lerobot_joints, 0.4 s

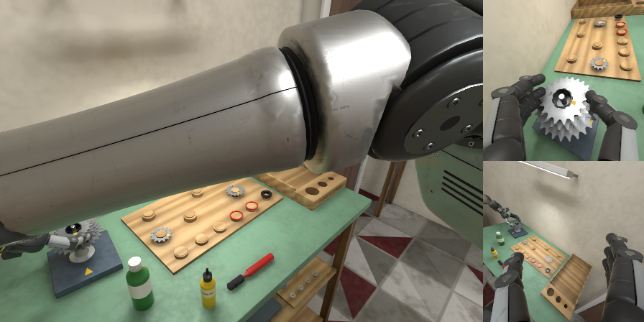R joints 40 52 -4 133 -66 2 164, 512 -111 537, 51 81 -28, 85 -43 31, 126, tips 0 -75 145, 23 74 147, 0 74 147, -23 74 147. L joints 21 76 -58 45 -11 65 127, 480 667 133, 67 -52 -53, -70 -67 -23, 64, tips 0 45 145, 23 -37 147, 0 -37 147, -23 -45 147. Torso joints 859. Base. Camera -116 427 603, 84 -24 -49, -27 -96 2
{"right_j1.pos": 40.1, "right_j2.pos": 51.7, "right_j3.pos": -4.1, "right_j4.pos": 133.1, "right_j5.pos": -65.7, "right_j6.pos": 1.5, "right_j7.pos": 164.2, "right_grip.pos": 100, "right_thumb_x.pos": 0.0, "right_thumb_y.pos": -75.3, "right_thumb_z.pos": 145.1, "right_index_x.pos": 23.0, "right_index_y.pos": 73.6, "right_index_z.pos": 146.7, "right_middle_x.pos": 0.0, "right_middle_y.pos": 73.6, "right_middle_z.pos": 146.7, "right_ring_x.pos": -23.0, "right_ring_y.pos": 73.6, "right_ring_z.pos": 146.7, "left_j1.pos": 21.3, "left_j2.pos": 76.3, "left_j3.pos": -57.6, "left_j4.pos": 44.6, "left_j5.pos": -10.8, "left_j6.pos": 64.6, "left_j7.pos": 126.5, "left_grip.pos": 51, "left_thumb_x.pos": 0.0, "left_thumb_y.pos": 45.2, "left_thumb_z.pos": 144.5, "left_index_x.pos": 23.0, "left_index_y.pos": -36.9, "left_index_z.pos": 146.9, "left_middle_x.pos": 0.0, "left_middle_y.pos": -36.6, "left_middle_z.pos": 146.9, "left_ring_x.pos": -23.0, "left_ring_y.pos": -45.0, "left_ring_z.pos": 146.7, "t1.pos": 859.3, "forward.pos": 0.0, "left.pos": 0.0, "turn_left.pos": 0.0}

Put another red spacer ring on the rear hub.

{"right_j1.pos": 40.1, "right_j2.pos": 51.7, "right_j3.pos": -4.1, "right_j4.pos": 133.1, "right_j5.pos": -65.8, "right_j6.pos": 1.5, "right_j7.pos": 164.2, "right_grip.pos": 100, "right_thumb_x.pos": 0.0, "right_thumb_y.pos": -75.3, "right_thumb_z.pos": 145.1, "right_index_x.pos": 23.0, "right_index_y.pos": 73.6, "right_index_z.pos": 146.8, "right_middle_x.pos": 0.0, "right_middle_y.pos": 73.6, "right_middle_z.pos": 146.8, "right_ring_x.pos": -23.0, "right_ring_y.pos": 73.6, "right_ring_z.pos": 146.8, "left_j1.pos": 21.3, "left_j2.pos": 76.4, "left_j3.pos": -57.6, "left_j4.pos": 44.6, "left_j5.pos": -10.8, "left_j6.pos": 64.6, "left_j7.pos": 126.5, "left_grip.pos": 62, "left_thumb_x.pos": 0.0, "left_thumb_y.pos": 50.3, "left_thumb_z.pos": 144.5, "left_index_x.pos": 23.0, "left_index_y.pos": -47.9, "left_index_z.pos": 146.9, "left_middle_x.pos": 0.0, "left_middle_y.pos": -47.6, "left_middle_z.pos": 146.9, "left_ring_x.pos": -23.0, "left_ring_y.pos": -49.9, "left_ring_z.pos": 146.7, "t1.pos": 859.3, "forward.pos": 0.1, "left.pos": 0.1, "turn_left.pos": 0.0}
